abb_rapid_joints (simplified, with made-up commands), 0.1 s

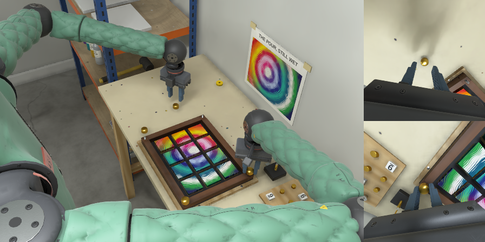R joints 86 30 -111 101 -99 68 -154, 730 -45 53, 0 0 -100, -74 67 0, 24. L joints 57 62 -74 106 71 -81 69, 709 396 60, 0 0 -100, 44 -90 0, 39. Torso joints 780. Base. Camera 143 -590 1029, 37 61 -70, 85 -52 -1
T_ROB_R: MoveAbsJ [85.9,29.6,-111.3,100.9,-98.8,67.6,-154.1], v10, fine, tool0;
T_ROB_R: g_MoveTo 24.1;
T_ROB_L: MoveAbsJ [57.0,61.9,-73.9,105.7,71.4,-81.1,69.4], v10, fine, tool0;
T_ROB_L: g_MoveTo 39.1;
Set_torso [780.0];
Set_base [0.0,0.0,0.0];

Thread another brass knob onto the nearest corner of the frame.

T_ROB_R: MoveAbsJ [86.0,29.6,-111.4,101.1,-98.8,67.8,-153.9], v10, fine, tool0;
T_ROB_R: g_MoveTo 0.2;
T_ROB_L: MoveAbsJ [55.8,61.3,-74.3,104.8,70.3,-79.8,69.3], v150, fine, tool0;
